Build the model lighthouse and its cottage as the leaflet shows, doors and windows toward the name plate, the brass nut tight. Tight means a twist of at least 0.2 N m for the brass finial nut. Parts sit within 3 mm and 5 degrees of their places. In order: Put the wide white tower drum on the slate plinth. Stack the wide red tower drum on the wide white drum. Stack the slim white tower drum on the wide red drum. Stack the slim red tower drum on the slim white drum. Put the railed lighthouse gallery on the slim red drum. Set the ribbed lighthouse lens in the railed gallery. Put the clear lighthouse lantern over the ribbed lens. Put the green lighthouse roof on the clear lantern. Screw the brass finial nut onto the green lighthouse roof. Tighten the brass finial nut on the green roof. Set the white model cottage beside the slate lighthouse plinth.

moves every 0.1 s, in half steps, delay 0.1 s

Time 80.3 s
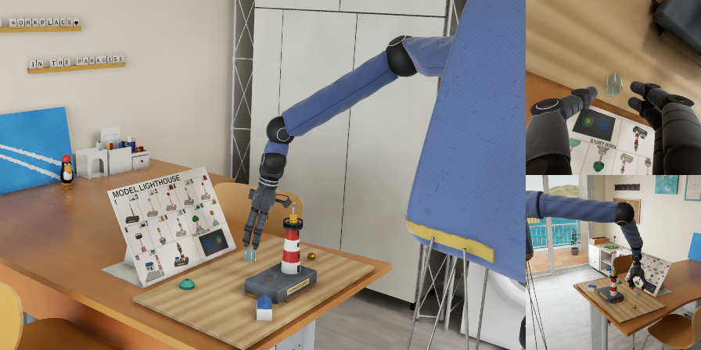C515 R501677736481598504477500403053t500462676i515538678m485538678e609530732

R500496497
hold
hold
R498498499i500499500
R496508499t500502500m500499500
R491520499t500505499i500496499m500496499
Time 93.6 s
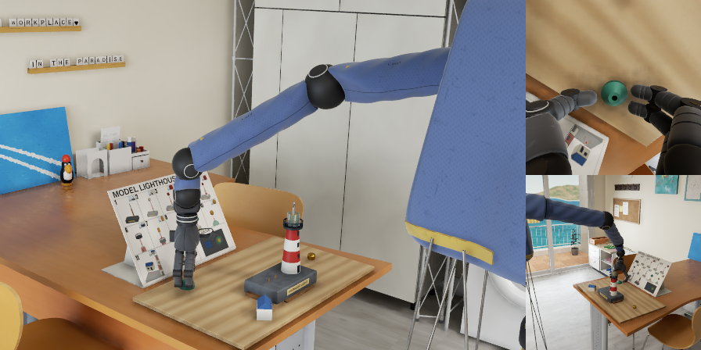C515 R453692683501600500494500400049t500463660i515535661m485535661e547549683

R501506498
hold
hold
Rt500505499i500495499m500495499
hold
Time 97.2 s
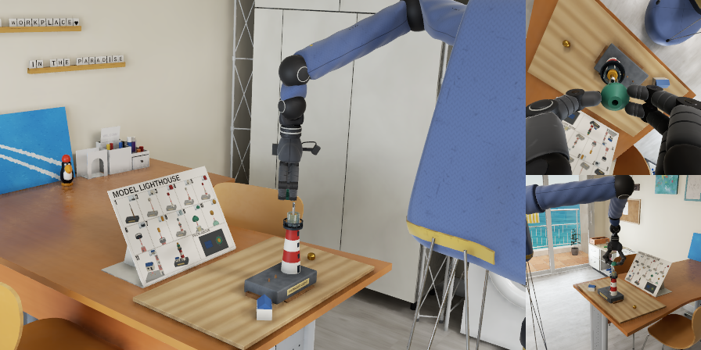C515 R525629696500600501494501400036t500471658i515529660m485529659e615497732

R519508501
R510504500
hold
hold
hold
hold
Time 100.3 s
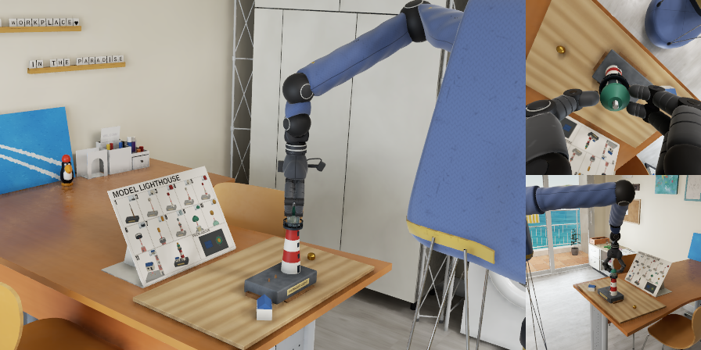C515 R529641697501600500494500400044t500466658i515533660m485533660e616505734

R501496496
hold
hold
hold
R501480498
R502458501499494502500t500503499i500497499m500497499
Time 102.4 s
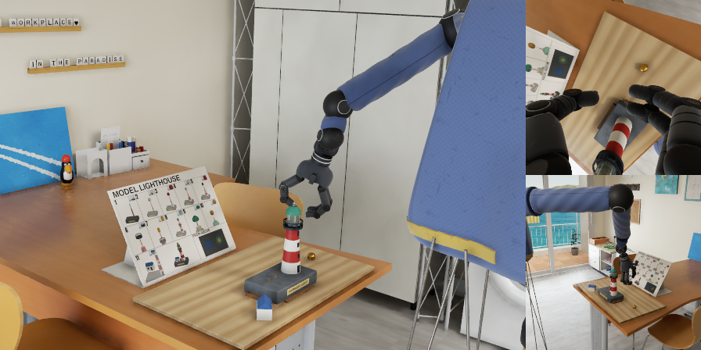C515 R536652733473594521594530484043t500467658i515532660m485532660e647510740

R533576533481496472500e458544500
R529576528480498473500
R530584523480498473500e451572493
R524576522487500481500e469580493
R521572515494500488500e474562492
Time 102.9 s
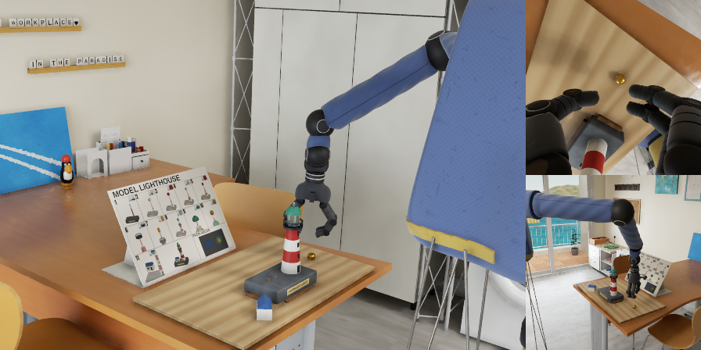C515 R545675742497600503599503486043t500467658i515532660m485532660e639526740

R513550509498500496500
R506528502
R501510498
hold
hold
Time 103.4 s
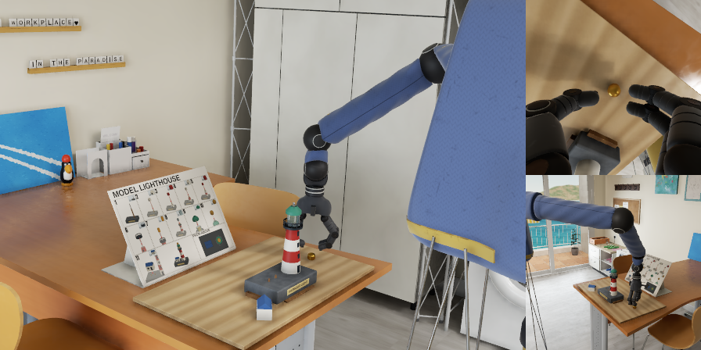C515 R547685744500600501599500486043t500467658i515532660m485532660e636535739

hold
hold
R499510494t500502500i500499500m500499500
R499524492t500504499i500498499m500498499
R500536493t500505500i500495500m500495500
R500536497t500501500i500499500m500499500
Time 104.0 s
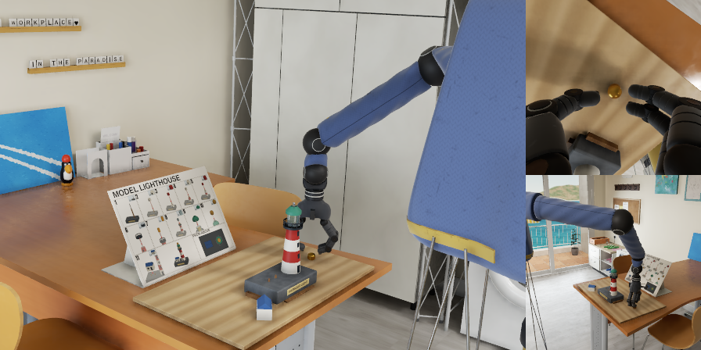C515 R547689743500600501599500486039t500469658i515531660m485531660e634537738

R500528497t500503499i500498499m500497499
R501518496t500499500i500500501m500499500
R500506497t500502499i500497499m500497499
Rt500500501i500498501m500499501
Rt500501500i500499500m500499500
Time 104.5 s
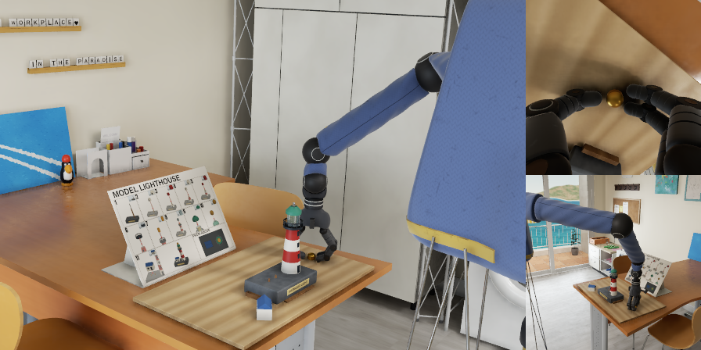C515 R547695743500600501599500486034t500472658i515528659m485527659e633541737

Rt500504499i500497499m500497499
Rt500499500i500500501m500500501
R500498497t500499501i500500501m500500501
R498500496i500501501m500501501
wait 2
Rt500505500i500495500m500495500
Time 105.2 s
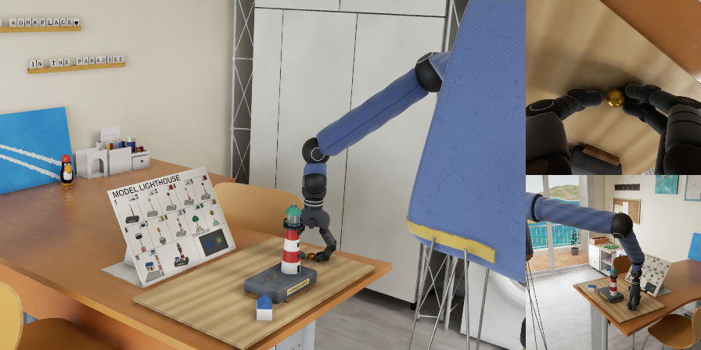C515 R546695743500600501599500486032t500472658i515527660m485527660e632541737

hold
Rt500505500
Rt500503500i500495500m500495500
Ri500495500
Rt500503500m500496500
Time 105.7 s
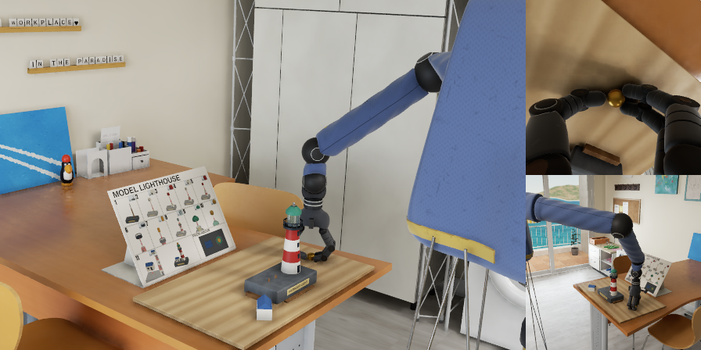C515 R546695743500600501599500486022t500477658i515521660m485521660e632542737

Rt500503500i500495500m500496500
Rt500504500i500500501m500496500
Rt500500499i500499500m500499500
Rt500503498i500497499m500498499
Rt500506496i500494497m500495497
Rt500508496i500494497
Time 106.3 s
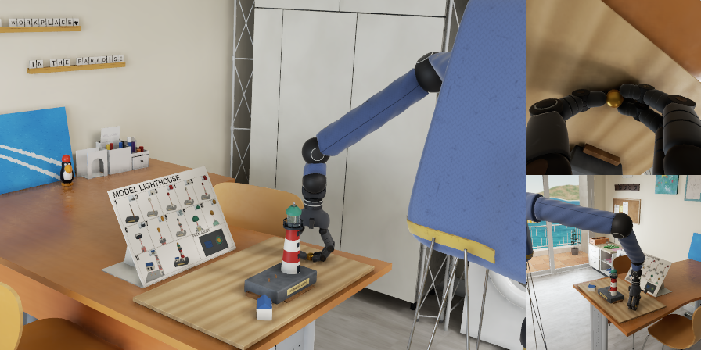C515 R546696743500600501599500486017t500479658i515518660m485517660e632542737

R500488497t500508497i500493497m500494498
R500468497500498500500m500494498
R499440494500482500500
R496412488501454498500i500493497e500434507
R494398481501430498500e507436507
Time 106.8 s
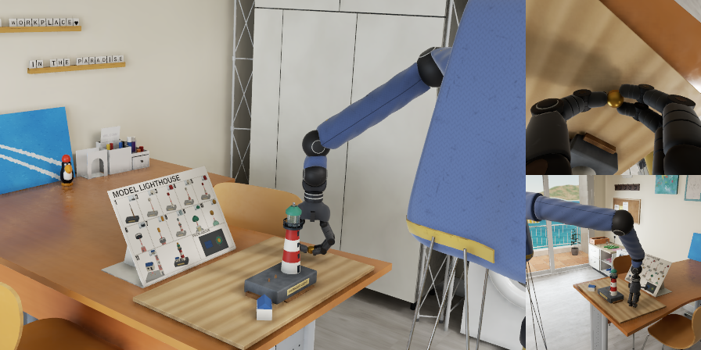C515 R546687742500600501600500496014t500480658i515518660m485517659e634538738

R492398477498418499500e515448506
R492406473498412499500e504446505
R489408468498410499500e493432500
R486412461500408497500e485432497
R482412456500410497500e482432495
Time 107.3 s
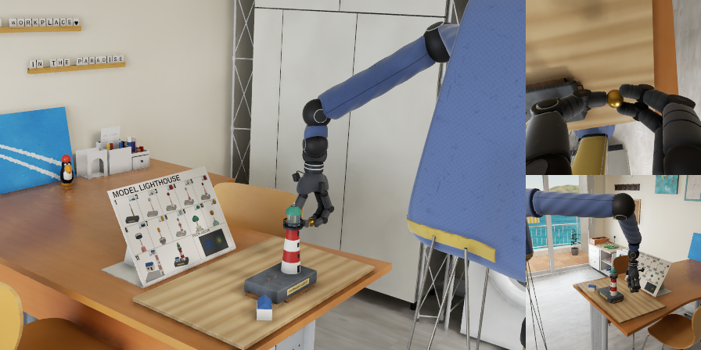C515 R544662735499600501574500567014t500480658i515518659m485516659e637519740

R482418449498410499500e481434492
R479414446498410499500
R479424439498410499500
R474428433498410499500
R470436428498424499500
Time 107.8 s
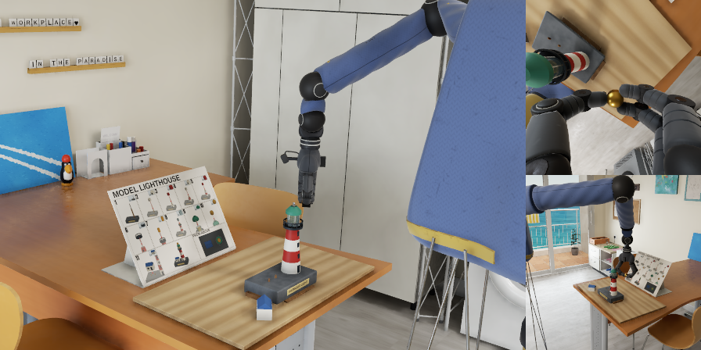C515 R539641721499600501498499600014t500480658i515518659m485516659e632500737

R469446422498448499500e447438475
R469458422498472499500e436440470
R473470427e450460477
R479484439
R484494452500500500500
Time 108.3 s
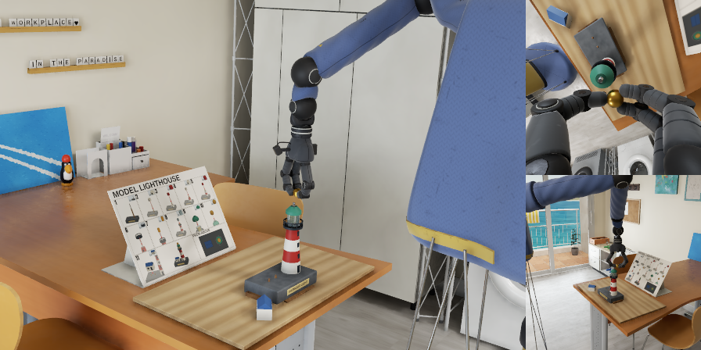C515 R531630702500600501465499594014t500480658i515518659m485516659e619485731

R488502465
R492504477
R495502487
R499498492
hold
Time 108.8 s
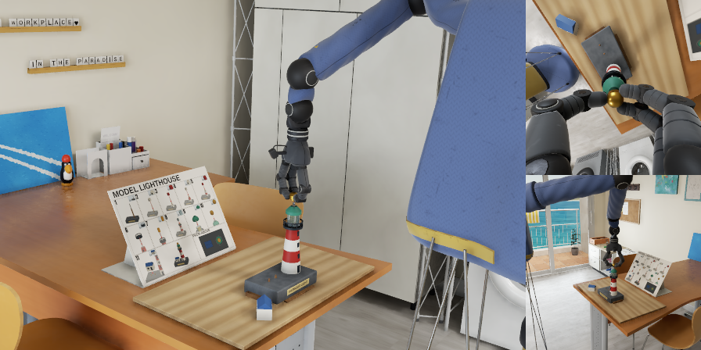C515 R529631696500600501465499594014t500480658i515518659m485516659e614485729

hold
hold
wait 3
R501498498
R501502498
R501506498
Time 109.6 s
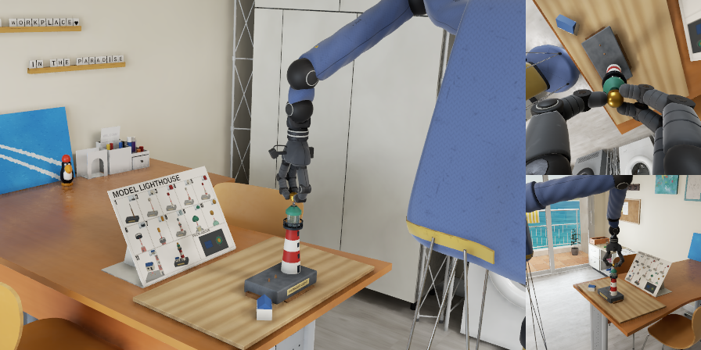C515 R529631696500600501465499594014t500480658i515518659m485516659e614486729

R501508498
R501508498
R502508497
hold
hold
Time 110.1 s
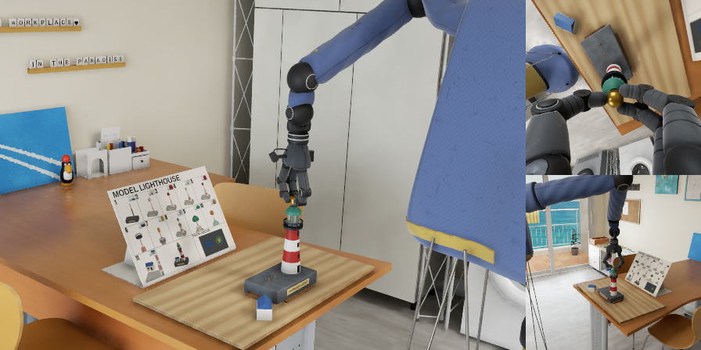C515 R529634696500600501465499594014t500480658i515518659m485516659e613487730

R500498497
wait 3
R500498497
R500500497t500506497
hold
R500500497500508500500t500506498
R500500497500540500500
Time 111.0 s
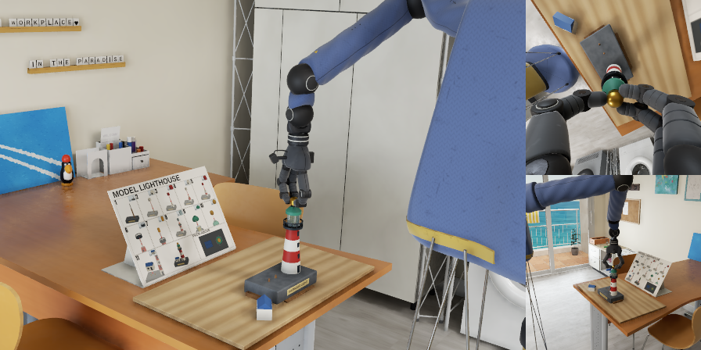C515 R529635696500600501466499594014t500480658i515517659m485516659e613488730

R500500497500576500500i500494498
R500500497500594500500m500496498e512530511
R500500497498598499500
R500500497498598499500
R500498497500598500500e509532509
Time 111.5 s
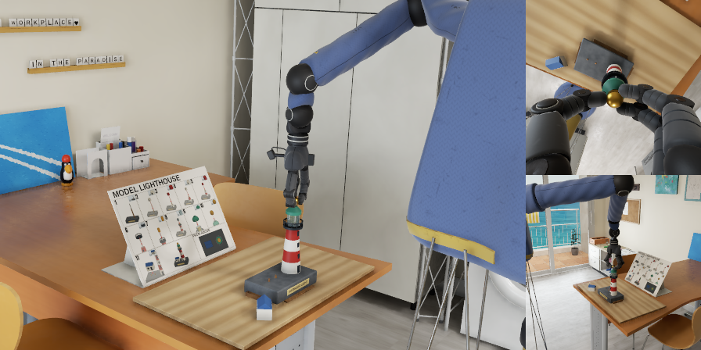C515 R529635696500600500537500593014t500480658i515517659m485516659e615493732

R500500497500598500500
R500500497500598500500e510528507
R500498497498598499500
R500498497498598499500
R500498497500598500500e504528505
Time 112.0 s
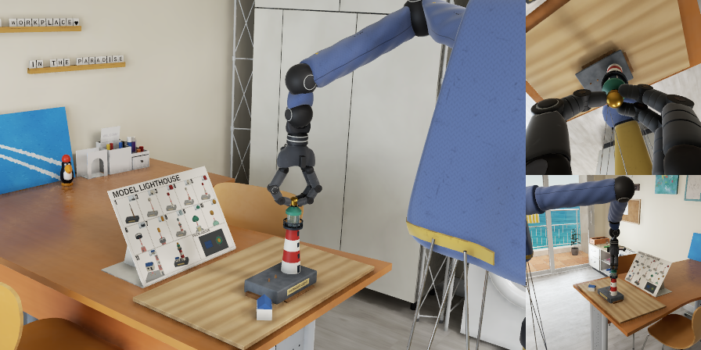C515 R528635696499600500596501527014t500480658i515516659m485516659e618500734

R500500497501596498500
R500498497500596500500
R500498497500596500500e513524506
R501498498498596499500
R501498498498598499500
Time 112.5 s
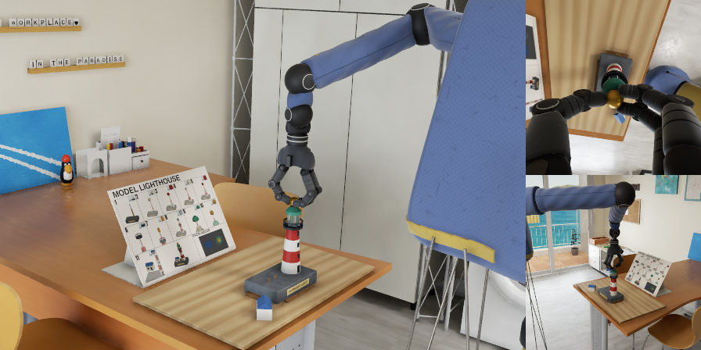C515 R528635697499600501581501442013t500480658i515516659m485516659e620507736

R500498497500598500500e509524504
R500498497500596500500
R500496497500596500500
R501498498500596500500e505522503
R500498497500596500500
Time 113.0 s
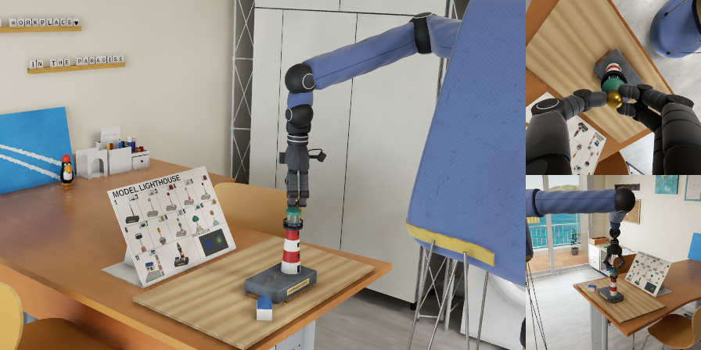C515 R529635697499600500504501400013t500480659i515516659m485516659e623513737

R500498497498598499500
R501498498498598499500
R501496498500598500500
R501496498501596498500e503514502
R500496497500596500500
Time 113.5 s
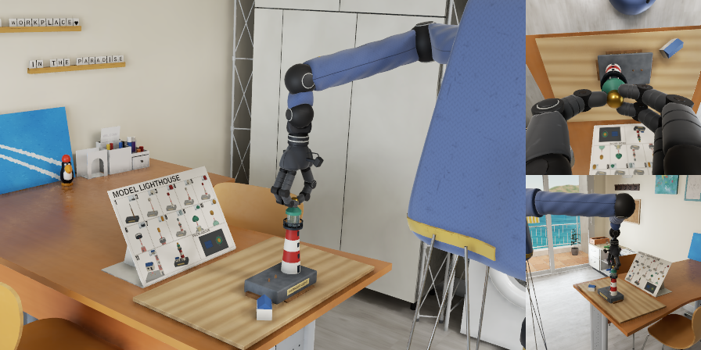C515 R529635697499600500424500435013t500480659i515516659m485516659e625519737

R500496497500596500500
R501496498498598499500
R500496497498598499500e504510501
R500498497500596500500
R500496497500596500500
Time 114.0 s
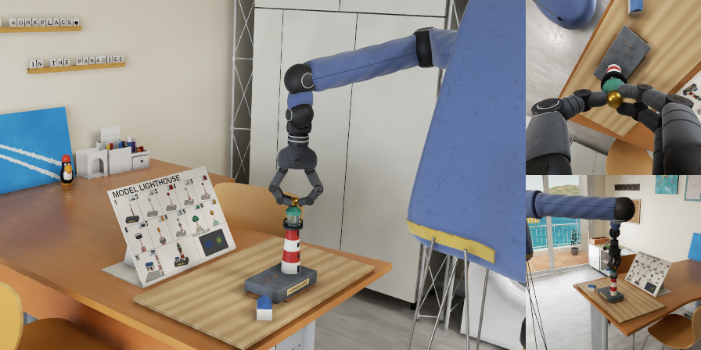C515 R529635696500600500402500520013t500480659i515516659m485516659e626523737

R501496498500594500500e504518501
R501498498500564500500
R500496500500526500500
hold
R500496500500500500500t500506496i500496499m500497499
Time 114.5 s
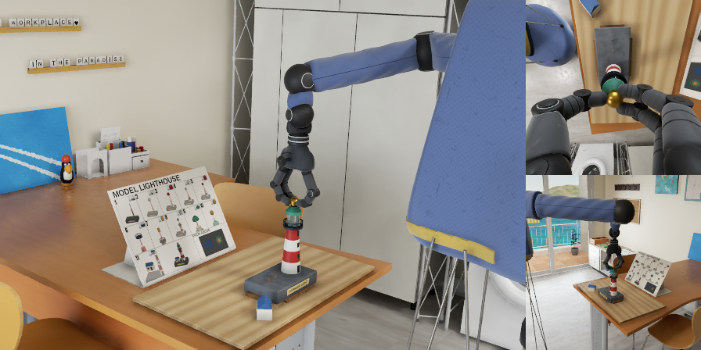C515 R529635696499600500428499569013t500480659i515516659m485515659e626526737

hold
Rt500505497i500497499
Rt500502499i500499500m500499500
Rt500500501i500501500m500501500
Rt500498500i500502500m500502500
R501498498t500497500i500503500m500504500
Rt500496500i500504500m500505500
Rt500496499i500507499m500506500
Rt500498500i500506500
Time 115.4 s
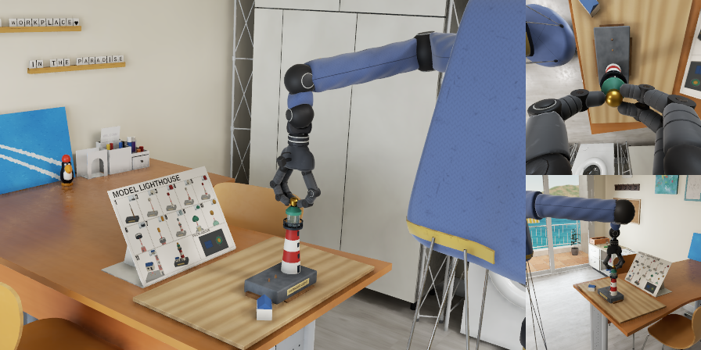C515 R529635697499600500428499569021t500476659i515519660m485519659e626526738

Rm500503501
Ri500501501m500502501
hold
Re500494500
R499496494500498500500e493480500
